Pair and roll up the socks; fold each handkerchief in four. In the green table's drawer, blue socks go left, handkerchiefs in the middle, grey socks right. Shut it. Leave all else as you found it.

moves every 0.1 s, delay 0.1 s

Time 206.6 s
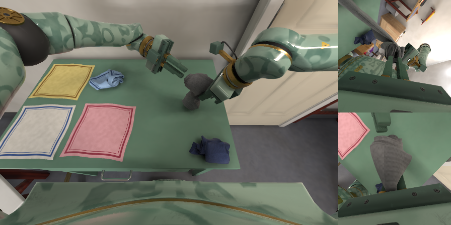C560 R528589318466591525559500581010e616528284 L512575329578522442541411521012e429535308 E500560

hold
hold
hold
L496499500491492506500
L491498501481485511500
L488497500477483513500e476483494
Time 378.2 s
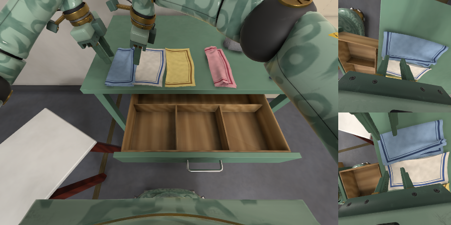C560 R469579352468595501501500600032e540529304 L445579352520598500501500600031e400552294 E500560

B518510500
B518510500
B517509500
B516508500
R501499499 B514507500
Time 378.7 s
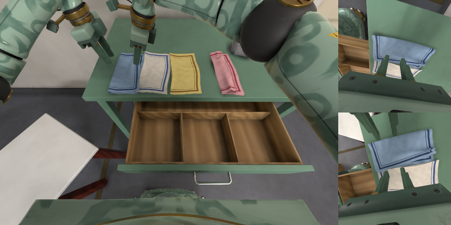C560 R469579352468595500501500600032e541529303 L445579352520598500501500600031e400552294 E500560

B513507500
B512507500
B511506500
B509504500
B506503500
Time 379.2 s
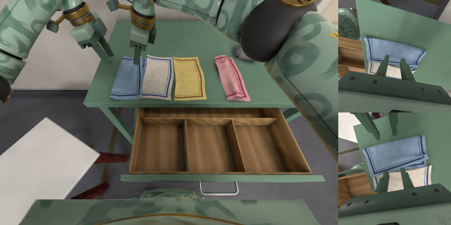C560 R470579352468595501501500600032e541529303 L445579352520598500501500600031e400552293 E500560

B504502500
hold
hold
hold
hold
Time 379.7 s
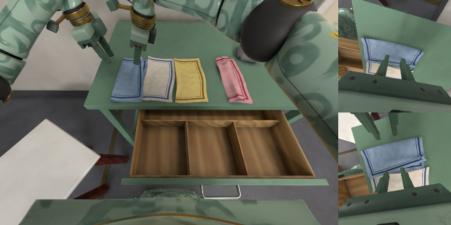C560 R470579352468595501501500600032e541529302 L445579352520598500501500600031e400552293 E500560

hold
R499509499 L502509498500500499500
R497520498500500501503 L503520497500500498504
R495530498 L504530497500500497500
R495534499500500501500 L505533497500500496500
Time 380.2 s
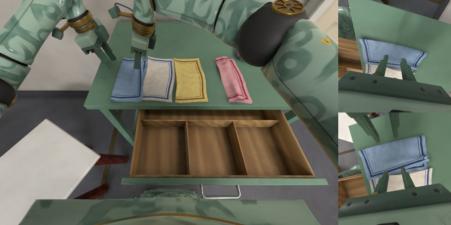C560 R468587351467594500501500600035e541533303 L446587351523597500501500600035e400558291 E500560

R497530498 L504530497500500496500
R499523498500500501500 L502524497500500497500
R500516499 L501517498
R500513500 L500514499
R500508500 L500508500
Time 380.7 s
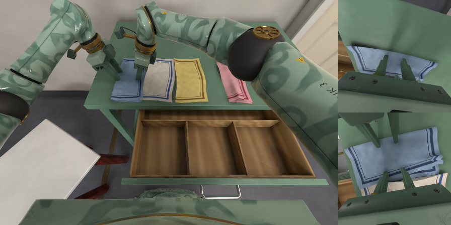C560 R467600351466594500501500600035e539541302 L448599350527596499501500600035e401566288 E500560

L500504499
R500502499
hold
hold
L499501500
L500502500
L500502500
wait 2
R500502499500499500491 L500502500500500500491
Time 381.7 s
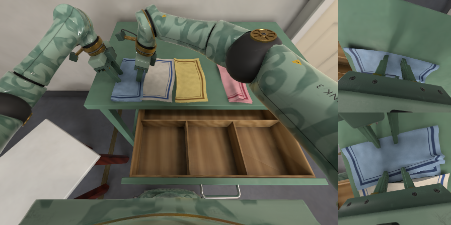C560 R467600352466594501501500600035e539541302 L448600351527596500501500600035e401567288 E500560

hold
R500502500500500500490
R500502500500500500503 L500502500500500500503
hold
hold
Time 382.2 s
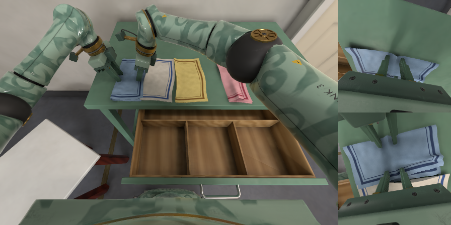C560 R467600351465594500500500600029e539541302 L448600351528596500501500600029e401567288 E500560

R500502500499500500490 L499502499500500500490
R500502500499500500490 L499502499500500500490
hold
R500502499500500499503 L500502500500499500503
R500502499500500499494 L500502500500499500494
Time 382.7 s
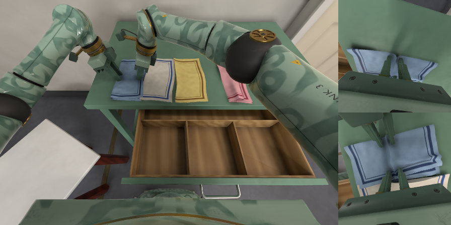C560 R467600351466594500500500600022e539541302 L448600351528596500501499600022e401567288 E500560

R500502499500500500490 L500502500499500500490
hold
R500502500500500500503 L500502500500500501503
hold
R500502499500500500492 L500502500500500500493
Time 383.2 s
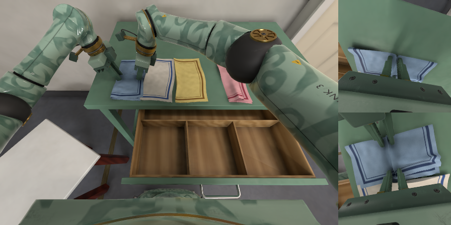C560 R467600352465594500500500600015e539541302 L448600351527596500501500600015e401567288 E500560

R500502499500500500492 L500502499500500500493
hold
L500502499500500500495
hold
hold
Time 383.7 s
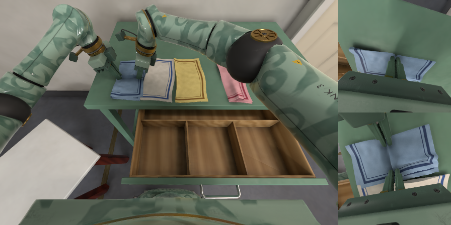C560 R467600351465594500500500600006e540541302 L448600351528596500501499600003e401567288 E500560

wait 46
R501496500 L500496501
R501489499 L500489501
R500480499500500500495 L500480501
R500473498 L500473500e500487506
R502470497499500500500 L502469499499500500500
R505468495 L505467497
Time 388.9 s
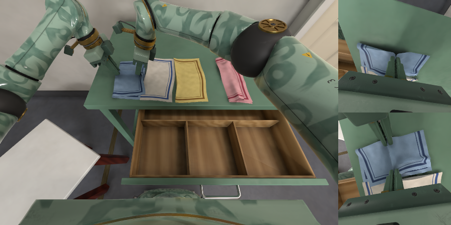C560 R467591351465594500500500600002e541535303 L448591351528596500501500600003e400561290 E500560

R511465491499500500500 L511465492499500500500
R517462487498500500500 L517462487498500500500
R522466484 L522466484
R524473483498500499500 L524472483498500499500
R526483482497500499500 L526482482497501499500
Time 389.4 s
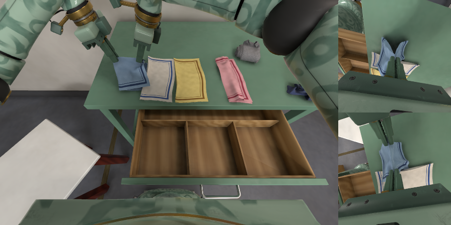C560 R474574346465594499501501600002e552526304 L454574346527596498500502600003e400551293 E500560

R527491481496500500500 L527491482497501499500
R529497480496500500500 L530497481497500500500
R532498480496500500500 L532498480497500500500
R535498479496500500500 L534498479496500500500e516500508
R536499478496500500500 L535498479496500499500
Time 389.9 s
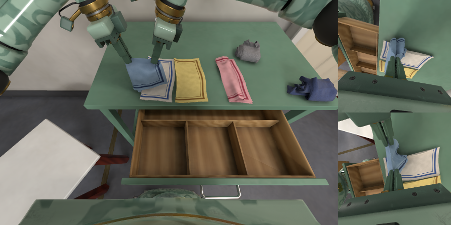C560 R491569335465594494501507600002e575522303 L471569335527596493501507600003e406546297 E500560

R537500477496499499500 L537498478496500499500
R538499477495499499500 L538498478497500500500
R539499476495500500500 L539498477497500500500
R538500476496500500500 L537499477496500499500
R536500476496500500500 L535499477496500499500e524501507
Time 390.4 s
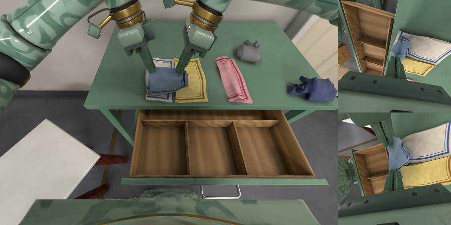C560 R511569323465593488501513599002e596523295 L491569324527595487500514599003e417544302 E500560

R535500477495500500500 L534499477496500500500e525502506
R535502477494500499500 L534501478495501500500
R535504477493499499500 L535503478494501499500
R534507477493499500500 L535506477494500499500
R534510477493500500500 L533509477494499500500
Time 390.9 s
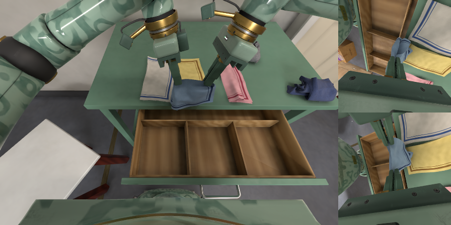C560 R530570311465591479500522597002e612526284 L510570312527594478501523597003e432545304 E500560

R532512476493500499500 L531511477494500500500
R528513476493500499500 L528512477494500499500
R522514476494500500500 L522513476495500499500
R517515475494500500500 L516514476495500499500e513517496
R512517474494499500500 L512516475495500500500e510520495
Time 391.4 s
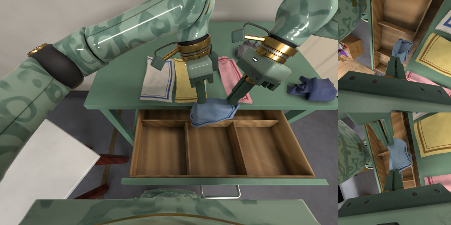C560 R544577299465589470501533594002e623530272 L525577299527591468501533594003e442551304 E500560

R509519474495499500500 L509519474495500500500
R507521474495500500500 L507521473495500500500
R506521473495500500500 L506522472495500500500
R504520472495500500500 L504520473495500500500
R502517473496500500500 L502517474496500500500
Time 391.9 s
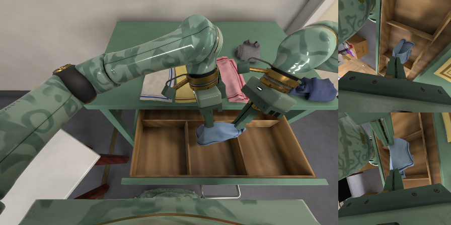C560 R549588285465585461500542591002e628536265 L529588285527588460500541591003e445562300 E500560

R501515474 L501515474497500499500
R501513474498500500500 L500514474
R501511475 L500512475499500500500
R500511475498500500500 L500511475498500500500e502515493
R499509475 L500509475e502514493
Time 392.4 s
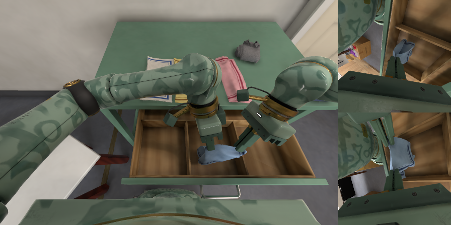C560 R550596271465584458500545589002e631539259 L530596272527586457500545589003e445570297 E500560

R499508476499500500500 L499507476498500500500e502511494
R499505480499500500500 L499505480e501508495
R499503486 L499504486
R499501493499500500500 L499501493
R500500497
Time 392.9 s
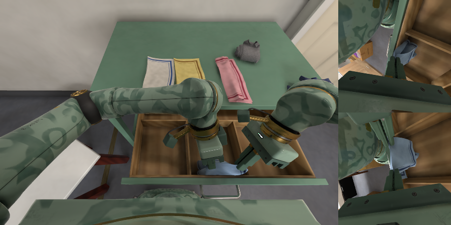C560 R549600261465583456501547588002e633541255 L529600262527585455501547588003e445574295 E500560

hold
L500500500
hold
hold
R499500501
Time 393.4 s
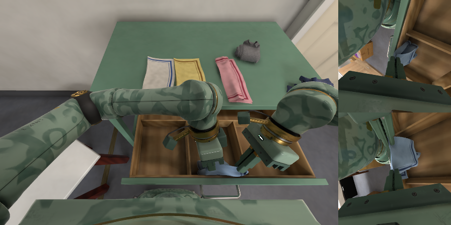C560 R549600261465583456501547588002e633541255 L529600262527585455501547588003e445574295 E500560

L500500500
hold
hold
hold
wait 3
R499495504 L499495503
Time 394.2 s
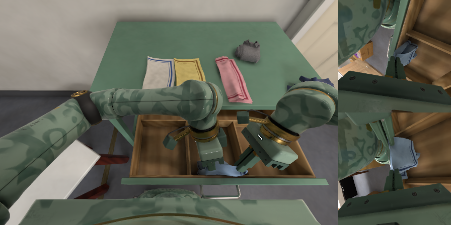C560 R549600262465583456501547588002e633541255 L529600262527585455501547588003e445574295 E500560

R498489508501500500500 L498490508
R496484513 L496485513501500500500
R495480516501500500500 L495480516
R494478517501500500500 L494478517501500500500
R495478516501500500500 L494477517502500500500
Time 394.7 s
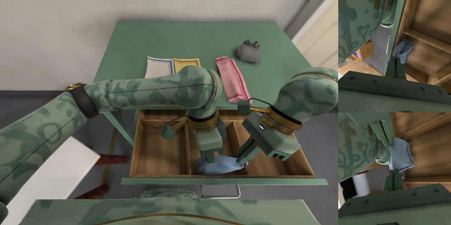C560 R547592268465584458501545589002e631538260 L528593268527585456500546589003e443567299 E500560

R495478516502500500500e496489510 L494477516503501501500
R494478516504501501500e496488508 L495476516503501501500
R494477516505501503500 L495475516505500501500
R494475516506501505500 L494473516507501502500e500473507
R493475516507502505500 L494472515507501503500
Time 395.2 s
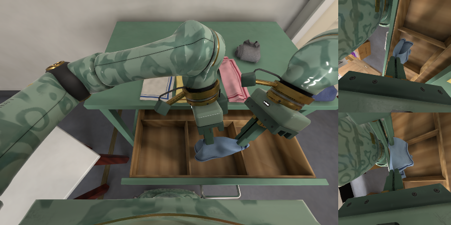C560 R544580277463585463500539592002e629532263 L525579277526589462500539592003e442553303 E500560

R493476516508502505500 L494472515508501503500
R493480514508502505500 L494476514508501503500
R493484512508502505500 L494479512507501502500
R492491509507502508500 L494483509507501503500
R490497507506502511500 L494487507506501504500
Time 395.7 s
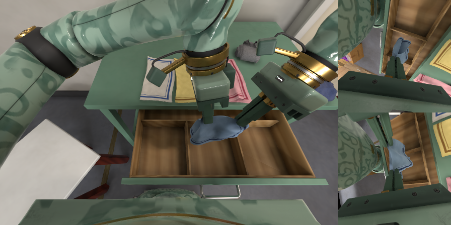C560 R540569285453585477500526597002e630531262 L521566285521594475501526597003e441537305 E500560

R490500505505503513500 L495490506505501504500
R490501505505503514500 L495490506505500504500
R489502504505502515500 L494491505505500505500
R489503504505502515500 L494492504505501505500
R489504504504503515500 L495493504505501505500
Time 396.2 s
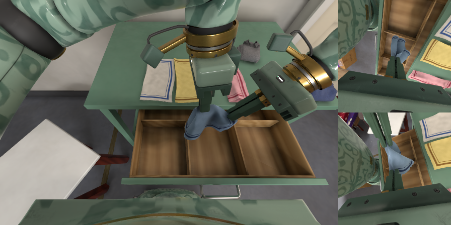C560 R535570288433573487499516599002e633535255 L518561288513598484500517599003e442527305 E500560

R489504503504503515500 L496494504505501505500
R488504502505502515500 L496495503505501504500
R488503502505502516500 L497496502505501504500
R488503501504502516500 L497498501504501505500
R488503500503501515500 L498499501503500505500
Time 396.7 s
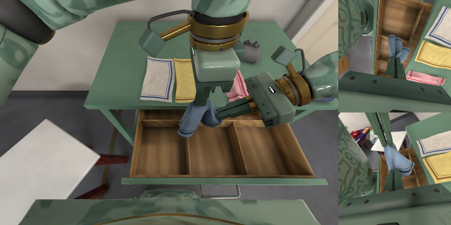C560 R529572290414552496500508600002e635540249 L516559290504600492501508600003e444520304 E500560

R487503500503501515500 L499499501503500505500
R486502501502501516500 L499499500503500506500e509494498
R486502500502501516500 L499499499502500506500
R486503500502501515500 L500499500502500505500
R486502499503501515500 L500499500502501505500
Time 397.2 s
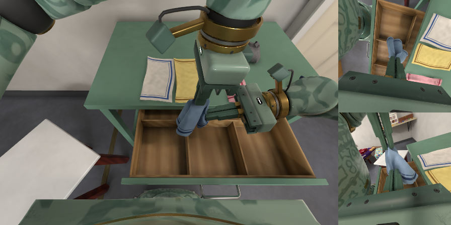C560 R522574290403525499500504600002e633548250 L516558290494600497500503600003e449516302 E500560

R486503499503501515500 L501499499503501505500
R489503499502500512500 L501499498502500505500
R492501499501500509500 L501499499501500503500
R495500499e497507502 L501499499501500501500
Re499500502
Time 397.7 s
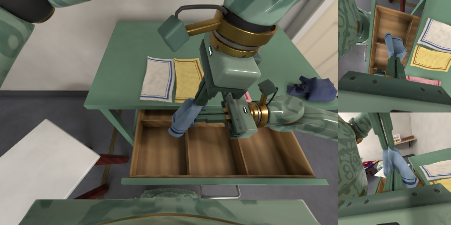C560 R516575290400503500500501600002e631558252 L516558290486599500501500600003e453512301 E500560

hold
hold
L500499500
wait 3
R501500499501500500515
R504500499501500500523 L499498500
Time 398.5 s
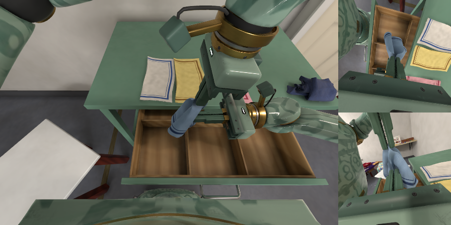C560 R516575290400503500500500600002e631558252 L516558290486599500501500600003e453512301 E500560

R516500499500500500500 L493492501502500498500
R528500499 L485486503503500497500
R526499501500500496500 L478484507504500496500
R517498503500500492504 L474487510505500496500
R511496506500500489500 L469490515506500496500
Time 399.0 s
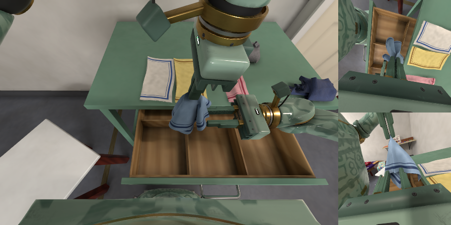C560 R526575291400507501501500600029e635550245 L509553293491599505501495600003e441509301 E500560

R508494507500500488500 L467492519507500496500
R506493508500500487500 L467494522507501496500e460509499
R504494509500500487504 L467496523506501496500e462513498
R503496510500500488500 L468498524506500497500e464515497
R501498510500500490500 L470499524506500498500
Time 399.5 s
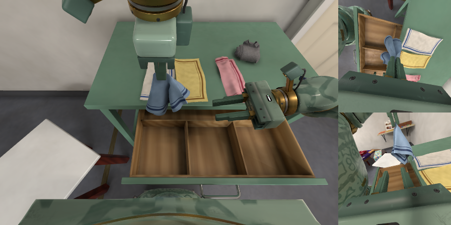C560 R530572295405530501501500600033e635545246 L492550304500599516501484599003e420514300 E500560

R500499510500500490500 L470499524506500498500
R499499511500500490503 L470499525506500498500
R498499512501500491500 L470500526506500498500
R498499512501500491500 L471500528506501499500
R498500512500500490500 L472500528505501499500e479522493
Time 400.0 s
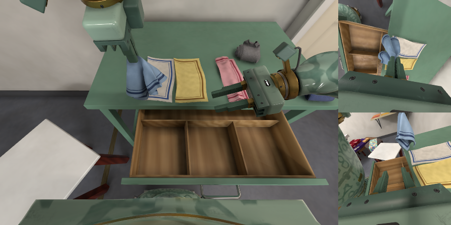C560 R529572301411546501501500600036e633544254 L476550317504596526501474596003e404523296 E500560

R498500513500500490503 L473499529505500498500e484523494
R497500514500500491500e492493520 L475499530506500498500
R496501514500500490500 L477500530506500498500
R496501515500500490500 L480500531506500498500
R496501516500500490504 L483501533505501498500
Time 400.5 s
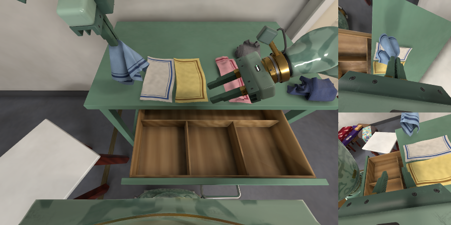C560 R528572308421562500500500600039e628541265 L462549334508593535501465594003e397535293 E500560

R495502517501500490500 L485503538505501497500
R492502519501500489500 L487506543505501497500e511529504
R490502521500500489500 L489509541504501497500e515530505
R490502522500500489504 L490512536504501496500
R489503522500501490500 L489515524504501496500
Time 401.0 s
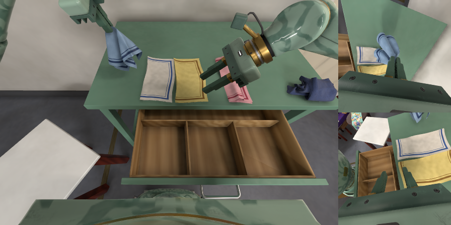C560 R524573319435576499500501600047e618536279 L455553354515590540501459591003e402548295 E500560

R487502522501501490500 L489518511503501497500
R485503523501500490500 L490525499502501497500
R484504524501500491505 L490532492501502496500
R483504524500500491500 L489536488501502496500e489534478
R483504523500500492500 L488536486500502497500e489532476
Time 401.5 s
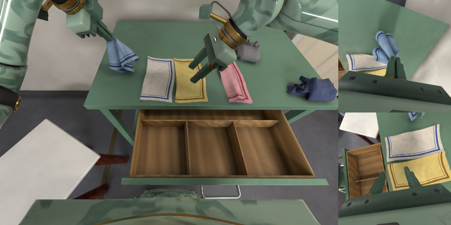C560 R516575332449586500501501600052e603531292 L449567357522588543501456590003e398564287 E500560

R483504521501500493500 L487533484499501498500e487526476
R484504519501500495503 L486531482498501498500
R485503517501500496500 L484527479497501499500
R486504515501500496500 L483526477497501499500
R486504514501500496500 L482525476497501498500
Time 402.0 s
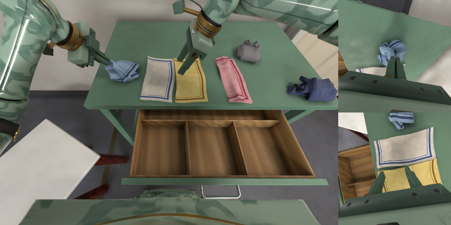C560 R507578342459591499500501600055e587529300 L441584348526588540501459591003e390574273 E500560

R487505513501501496500 L482523475497501498500
R488505512501501496500 L482521474496501498500e484508470
R489505511500500497503 L482520474496501498500e486507470
R491504508 L485515479497501498500
R493504505501500499500 L489510484498500499500
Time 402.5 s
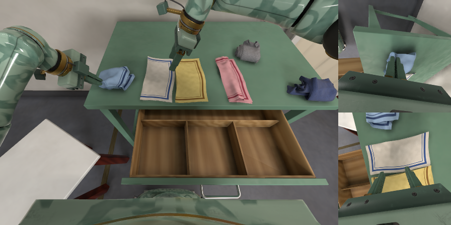C560 R501580349465594500501501600058e577528303 L432595336530589534501464593003e383578260 E500560

L495505491
hold
L500500499
hold
hold
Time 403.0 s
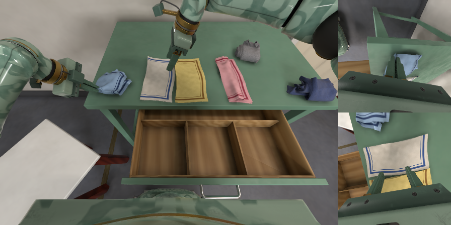C560 R499582350466594500501500600058e575529304 L429598332531589533500465594003e380578255 E500560

hold
L499500500500500500513
L497497499499500500522
L495485495496500500500
R500499500 L494470494494500501508
L500461501494500501500
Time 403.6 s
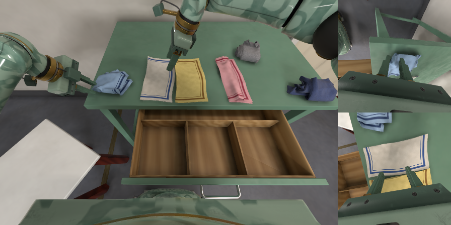C560 R499581350466594500501500600058e575529304 L427592330530591528500470595033e377572257 E500560

L508461510493500501506
L515470515493500501500
L520481517494500500504
L526488517494500500500
L533491519494500501505e528492536
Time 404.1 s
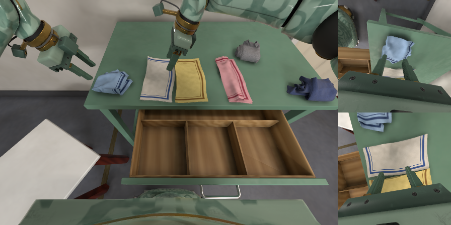C560 R499581350466594500501500600058e574529304 L436578338529594517501482598043e384561276 E500560

L538493519495500501500e532494535
L541495518495500500504e534492532
L541496516495500500500e534491528
L541498514495499500500e535492525
L540501512496499500500e534496521
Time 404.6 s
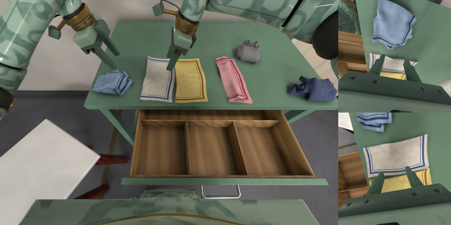C560 R499581350466594500501500600058e574529304 L457576348527596506501493600052e402556293 E500560

L539504511497500500505
L539508509497500500500
L537511507497500499500
L531511505498500499500
L523509503
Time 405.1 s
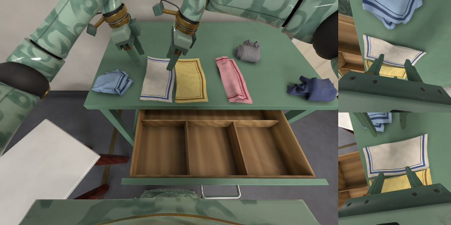C560 R499581350466594500501500600058e574528303 L477580352527596500501500600057e419555300 E500560

L512504501
hold
L500500499
hold
R500501499 L500501499
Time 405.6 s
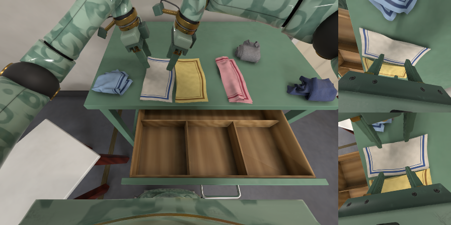C560 R499581350466594500501500600058e574528303 L480581353527596500501500600057e422556300 E500560

R499510500 L499510500
R498521501 L499521500
R497530502 L499530501e504522494
R497533503500500500500 L499533501e505523492
R498529501 L500529500e504519493
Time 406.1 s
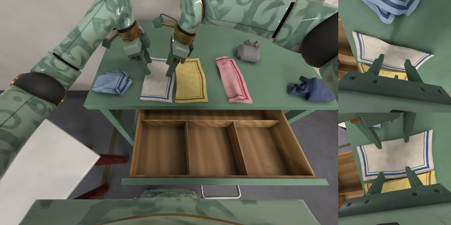C560 R498594351466594500501500600058e572535304 L479593353528596500501500600057e423564298 E500560

R499521499 L500521499
R500513499 L500514499
R500507500 L500507499
hold
hold
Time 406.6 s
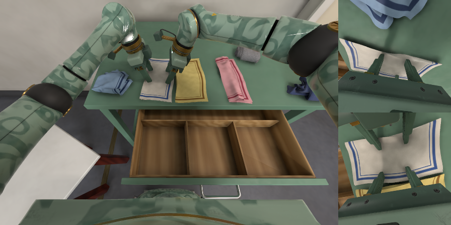C560 R498600351466594500501500600058e572539304 L480600353528596500501499600057e423568296 E500560

hold
L500502500
R500502500
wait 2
R500502500500500500490 L499502500499500500490
R500502500500500500490 L499502500499500500490
hold
